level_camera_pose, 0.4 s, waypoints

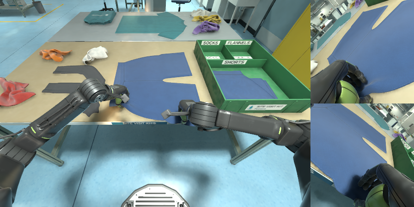R 120 489 326, 0 100 6, 0 -6 100, 27, tips 15 26 124, 21 68 125, 4 68 125, -12 68 122, -27 70 109. L -154 488 412, 1 100 6, -30 6 -95, 28, tips 15 -25 124, 21 -68 125, 4 -68 125, -13 -69 121, -28 -71 109. Base. Head 0 50. Camera 1313, 0 77 64, 100 0 0
R530622332500600506500494600027t500500500i500500500m500500500r500500500l500500500 L461622353501600506470506405028t500500500i500500500m500500500r500500500l500500500 B500500500 E500500

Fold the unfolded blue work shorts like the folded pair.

R530622331500600506500494600040t500494500i500506500m500506500r500506500l500506500 L461621352501600506470506405042t500508500i500493500m500493500r500493500l500492500
